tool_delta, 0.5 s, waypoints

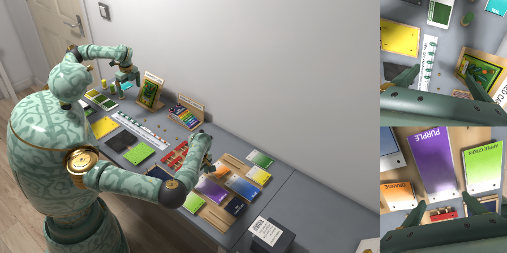R 39 1059 849, 0 100 -1, -67 -1 -75, 88. L -312 937 1327, 0 100 1, 65 -1 76, 110. Base. Camera 1096, 0 67 74, 100 0 0

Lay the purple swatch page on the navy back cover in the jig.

R500501516500500499500 L500500500 B500500500
